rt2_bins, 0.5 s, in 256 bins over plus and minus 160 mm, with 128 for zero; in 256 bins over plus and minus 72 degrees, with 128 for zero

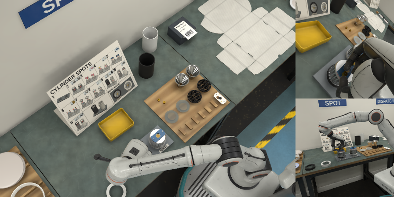R 505 353 84, 0 -1 -100, 18 -98 1, 7, tips 24 46 154, 25 87 156, 9 62 105, -14 58 92, -30 55 83. Base. Camera 214 678 1566, 26 -36 -89, -76 -65 4

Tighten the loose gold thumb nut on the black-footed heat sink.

0 129 127 133 129 129 186 243 128 128 128 128 128 128 128 128 128 128 127 129 128 128 128 128 128 128
